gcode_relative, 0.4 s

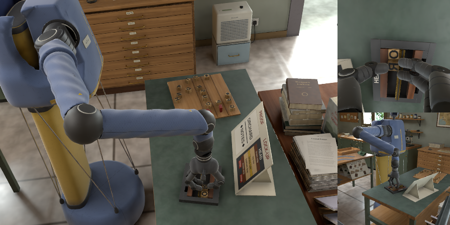R 652 -603 40, 1 0 -100, -98 18 -1, 18, tips 0 -22 159, 15 19 160, -15 19 160. Camera 592 -1601 1289, -5 77 -64, 100 0 -7

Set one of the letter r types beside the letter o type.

G91 G1 X0.9 Y-4.0 Z-7.8 A0.0 B0.0 C0.0 S3.6
